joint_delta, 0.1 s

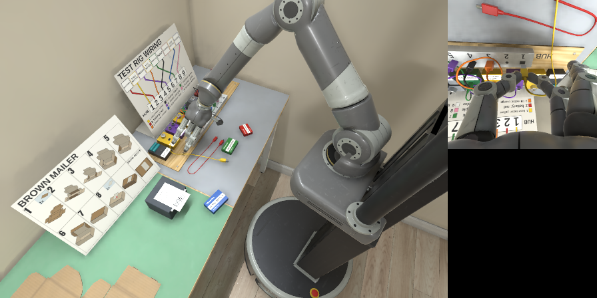R joints 7 42 18 110 -16 11 -91, 648 126 886, 31 20 -93, -28 95 11, 8, tips 0 -12 175, 30 96 176, 0 19 178, -30 95 176. Torso joints 814. Base. Camera 64 595 1777, 37 -44 -82, -76 -65 0

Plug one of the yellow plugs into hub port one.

R485506481513509453521492t500523488i500500500m500465482r500500500 B500500500
